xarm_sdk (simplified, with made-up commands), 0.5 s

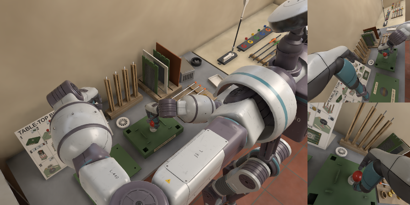R 474 196 82, -1 -1 -100, 97 -25 0, 33, tips 20 20 153, 22 92 155, 9 55 82. L 458 519 428, 0 0 -100, -71 71 0, 119, tips 22 14 152, 30 -130 154, 6 -130 154. Base. Camera -192 769 1241, 50 -43 -75, -66 -75 0
right.set_servo_cartesian([473.9, 195.8, 81.6, -179.7, 0.6, 75.5])
right.set_gripper_position(235)
right.move_thumb(20.2, 20.3, 153.0)
right.move_index(21.8, 92.3, 154.6)
right.move_middle(8.7, 54.8, 82.5)
left.set_servo_cartesian([457.9, 518.9, 427.6, -179.9, -0.2, -134.8])
left.set_gripper_position(850)
left.move_thumb(21.5, 13.6, 151.9)
left.move_index(29.9, -129.6, 153.6)
left.move_middle(5.8, -130.2, 154.5)
base.move(0.0, 0.0, 0.0)

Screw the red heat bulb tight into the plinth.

right.set_servo_cartesian([472.8, 195.2, 86.5, -179.7, 0.6, 75.5])
right.set_gripper_position(221)
right.move_thumb(21.2, 22.3, 153.0)
right.move_index(21.8, 92.9, 154.5)
right.move_middle(8.7, 54.5, 91.9)
left.set_servo_cartesian([457.9, 518.8, 427.6, -179.9, -0.2, -134.8])
base.move(-0.1, 0.0, 0.0)
